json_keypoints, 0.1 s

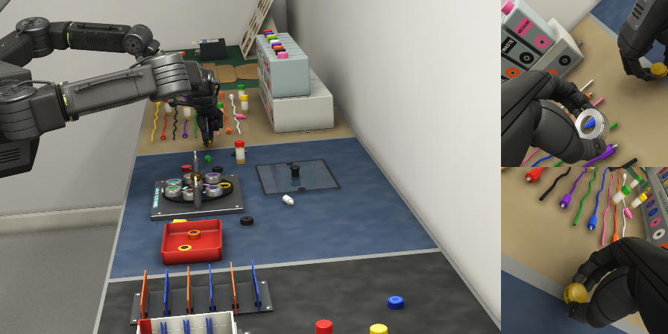R 619 -19 25, 0 0 -100, 65 76 0, 19, tips 12 22 104, 20 54 105, 5 54 105, -8 34 50, -18 33 45. L 617 110 114, -1 0 -100, -88 47 1, 29, tips 13 -18 105, 20 -59 105, 5 -59 105, -8 -36 47, -19 -35 42. Base. Camera -470 -1885 604, 52 80 -29, 82 -56 -7
{"right": {"points": [619.2, -19.1, 144.8, 606.5, -34.0, 24.8, 631.6, -4.3, 24.8], "thumb": [12.3, 22.4, 104.2], "index": [20.4, 53.7, 105.3], "middle": [5.2, 54.1, 104.6], "ring": [-7.8, 33.5, 50.3], "little": [-17.5, 32.9, 45.5]}, "left": {"points": [618.1, 110.0, 234.1, 595.3, 121.7, 114.3, 638.6, 98.6, 113.8], "thumb": [12.9, -17.5, 104.6], "index": [20.0, -59.4, 105.3], "middle": [5.5, -58.9, 105.1], "ring": [-8.3, -36.3, 46.7], "little": [-18.6, -34.8, 42.4]}, "base": [0.0, 0.0, 0.000]}

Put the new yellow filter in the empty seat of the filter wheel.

{"right": {"points": [620.9, -18.2, 179.6, 612.5, -27.4, 59.6, 628.5, -9.3, 59.6], "thumb": [13.9, 32.1, 102.2], "index": [19.3, 47.6, 103.4], "middle": [5.1, 51.5, 103.5], "ring": [-7.9, 33.6, 49.2], "little": [-17.5, 32.9, 43.7]}, "left": {"points": [646.4, 119.3, 234.2, 632.9, 129.6, 114.2, 659.6, 109.4, 114.1], "thumb": [13.5, -33.6, 101.5], "index": [18.6, -49.9, 103.1], "middle": [5.4, -52.8, 103.1], "ring": [-8.4, -35.8, 46.3], "little": [-18.3, -34.8, 42.3]}, "base": [0.0, 0.1, 0.000]}
